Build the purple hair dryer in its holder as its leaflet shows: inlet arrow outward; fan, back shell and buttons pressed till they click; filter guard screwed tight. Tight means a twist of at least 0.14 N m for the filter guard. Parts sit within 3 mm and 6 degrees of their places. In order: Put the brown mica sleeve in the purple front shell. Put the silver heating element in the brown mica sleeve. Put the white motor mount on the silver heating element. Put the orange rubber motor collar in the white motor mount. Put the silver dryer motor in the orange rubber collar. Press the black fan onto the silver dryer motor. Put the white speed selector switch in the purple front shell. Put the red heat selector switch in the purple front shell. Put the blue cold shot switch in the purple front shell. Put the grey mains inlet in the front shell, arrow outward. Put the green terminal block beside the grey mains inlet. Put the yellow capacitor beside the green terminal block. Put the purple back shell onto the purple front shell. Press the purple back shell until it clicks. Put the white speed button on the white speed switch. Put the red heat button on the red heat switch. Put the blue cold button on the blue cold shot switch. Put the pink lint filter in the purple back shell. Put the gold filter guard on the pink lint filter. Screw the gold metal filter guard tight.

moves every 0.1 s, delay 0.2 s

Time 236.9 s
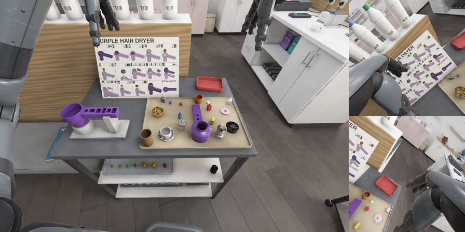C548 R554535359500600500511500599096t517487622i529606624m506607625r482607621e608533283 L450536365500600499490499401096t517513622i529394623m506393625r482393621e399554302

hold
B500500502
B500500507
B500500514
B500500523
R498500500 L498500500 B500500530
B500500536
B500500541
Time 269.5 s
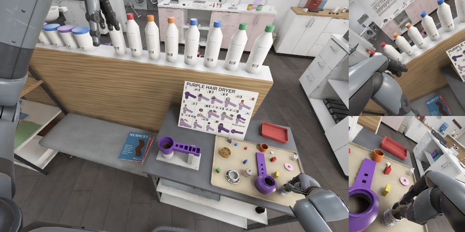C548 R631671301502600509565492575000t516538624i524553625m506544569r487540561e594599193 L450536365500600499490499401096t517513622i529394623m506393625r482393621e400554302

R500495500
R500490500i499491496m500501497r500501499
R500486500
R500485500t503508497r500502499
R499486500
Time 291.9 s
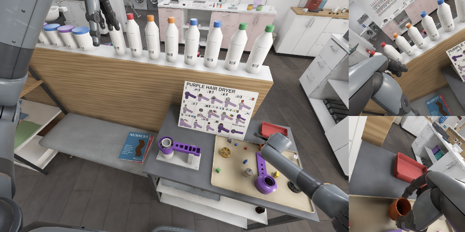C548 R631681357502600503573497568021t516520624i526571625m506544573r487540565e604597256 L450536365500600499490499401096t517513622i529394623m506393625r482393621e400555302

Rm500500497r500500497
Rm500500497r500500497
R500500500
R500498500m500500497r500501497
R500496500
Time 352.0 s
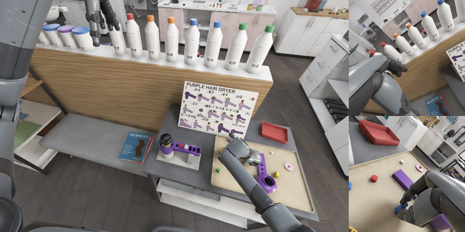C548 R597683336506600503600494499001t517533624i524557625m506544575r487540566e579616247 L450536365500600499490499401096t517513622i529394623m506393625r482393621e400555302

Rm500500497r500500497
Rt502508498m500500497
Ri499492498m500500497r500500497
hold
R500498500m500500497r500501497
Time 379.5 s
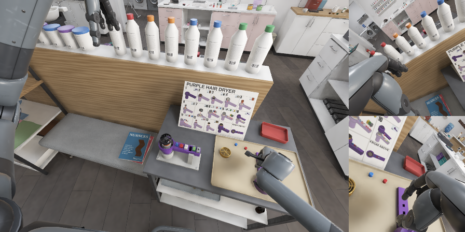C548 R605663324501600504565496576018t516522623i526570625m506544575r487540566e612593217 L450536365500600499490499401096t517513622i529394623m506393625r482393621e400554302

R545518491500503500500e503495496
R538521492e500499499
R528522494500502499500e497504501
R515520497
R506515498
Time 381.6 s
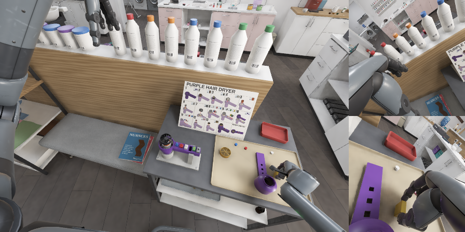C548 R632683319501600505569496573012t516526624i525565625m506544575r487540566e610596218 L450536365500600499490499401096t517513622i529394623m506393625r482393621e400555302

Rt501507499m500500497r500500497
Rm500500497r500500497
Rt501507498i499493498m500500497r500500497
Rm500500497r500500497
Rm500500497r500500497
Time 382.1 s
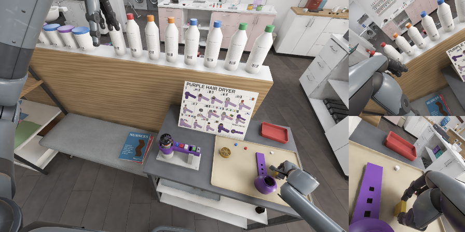C548 R632683319501600505569496573011t516527623i525564625m506544571r487541563e609596218 L450536365500600499490499401096t517513622i529394623m506393625r482393621e400555302

hold
R500498500m500500497r500501498
R500495499
R500490499m500500497r500501498
R500486500
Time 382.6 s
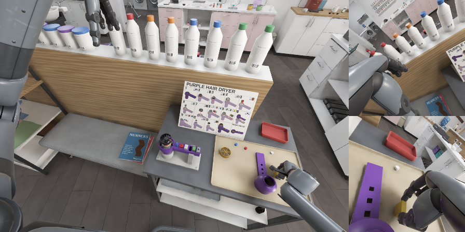C548 R632683319501600505569496573011t516527623i525564625m506544566r487541559e610596218 L450536365500600499490499401096t517513622i529394623m506393625r482393621e400555302

R500485500
R500486500
R500491500
hold
hold
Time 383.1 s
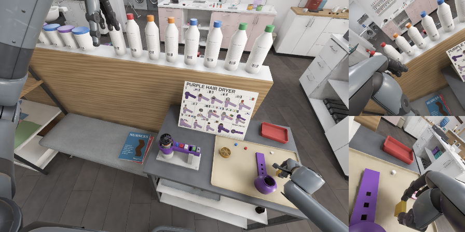C548 R632676319501600505569496573011t516527623i525564625m506544564r487542557e612592216 L450536365500600499490499401096t517513622i529394623m506393625r482393621e400555302

hold
R493488501e505493499
R484477503500499500500e508488497
R470474506500498500500
R458477509500497500500
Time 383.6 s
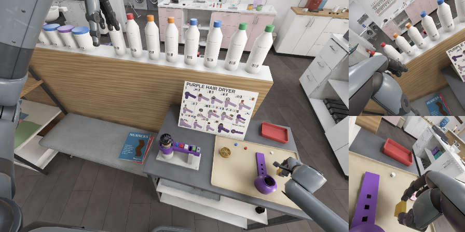C548 R630672319501600505568496573011t516527623i525564625m506544564r487542557e613591215 L450536365500600499490499401096t517513622i529394623m506393625r482393621e399554302

R450481511500497500500
R449486511499497500500e495510510
R448488511499497500500e494512513
R449488511500497500500e491515514
R448488511500497501500e489517516
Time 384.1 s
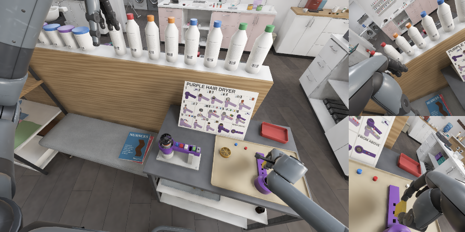C548 R604661325502600504564496577010t516527623i525564625m506544564r487542557e612593218 L450536365500600499490499401096t517513622i529394623m506393625r482393621e400554302

R449487510500497501500e488517519
R448487510500497500500e486518521
R449488511500497500500e483518523
R449488511499497500500e481518525
R449488511499497501500t502507499m500501500r500501500e479517527
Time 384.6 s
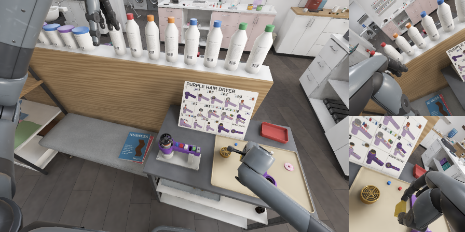C548 R578655330501600505561495579010t516527623i525564625m506544564r487542557e606601226 L450536365500600499490499401096t517513622i529394623m506393625r482393621e400554303

R449488510500497501500e478516528
R448488510500497500500e476514529
R449488510500497500500
R449488511500497501500
R449489511500497501500
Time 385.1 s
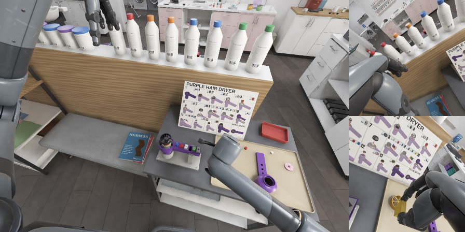C548 R548648336501600504556496583011t517527623i525564625m506545564r486543557e592611244 L450536365500600499490499401096t517513622i529394623m506393625r482393621e400554302

R449491511500497500500e469506530
R454499509500497500500e472503526
R462507507e476502518
R476514504500498501500
R490516502
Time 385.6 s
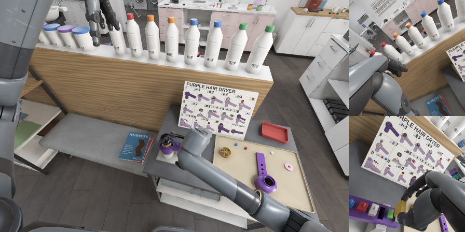C548 R523646341500600504552496585011t517527623i525564625m506545564r486543557e576614257 L450536365500600499490499401096t517513622i529394623m506393625r482393621e400554302

R498511500
hold
hold
hold
hold
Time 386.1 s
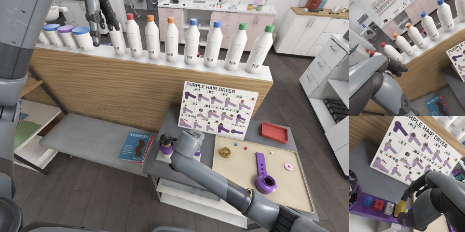C548 R520651342500600504551496586011t517527623i525564625m506545564r486543557e574615258 L450536365500600499490499401096t517513622i529394623m506393625r482393621e399555302

R501501500
R501501500500500499500
R501502500
R501502500
R501503500
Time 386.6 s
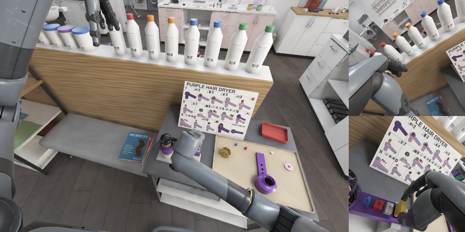C548 R520651342500600504551496586011t517527623i525564625m506545564r486543557e575615258 L450536365500600499490499401096t517513622i529394623m506393625r482393621e400555302

R500504500
R499505500
R500508500
R501511500t502505499i500494499
R500509500t501502500i500498500
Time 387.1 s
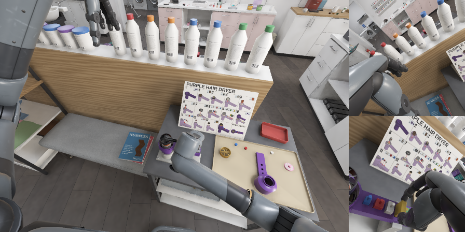C548 R520653342500600504551496586011t517527623i525564624m506545564r486543557e574615257 L450536365500600499490499401096t517513622i529394623m506393625r482393621e400555302

R500505500t500499500i500501500
R500503500t500499500i500501500
Rt500498500i500502500
Rt500498500i500502500
hold
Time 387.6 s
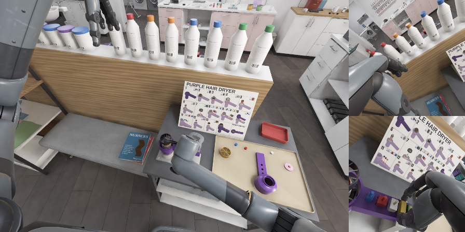C548 R520657342500600504551496586014t517525624i525566625m506545564r486543557e574615257 L450536365500600499490499401096t517513622i529394623m506393625r482393621e400555302

Ri500502500m500499504r500499503
R501495499500499500500i500502500m500499507r500498506
R504484499m500499507r500498507
R508478497500496500500i500501500m500500506r500499505
R514482495501489501500m500500504r500500504e526493493
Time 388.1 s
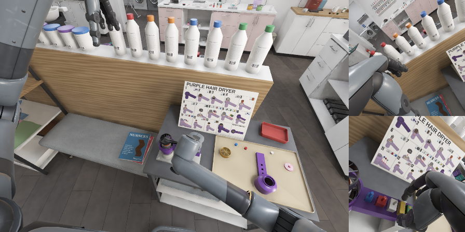C548 R521654342500600504550496586016t517523624i525569625m506544570r487541562e575615256 L450536365500600499490499401096t517513622i529394623m506393625r482393621e400555302

R520490493501484502500m500500503
R523495491501482502500
R524498490500481503500
R524499491500481503500
R523500492500482503500
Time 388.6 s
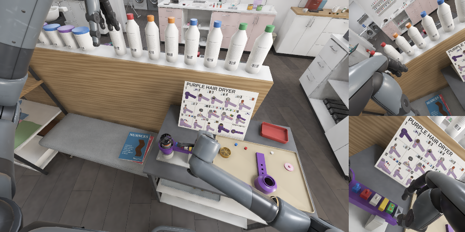C548 R530649339497600505528496596017t517523624i526569625m506544574r487541566e588611251 L450536365500600499490499401096t517513622i529394623m506393625r482393621e400555302

R523502491500482503500
R523503491500481503500e535471485
R524502491500481502500
R524503491499482502500
R524503492499482503500
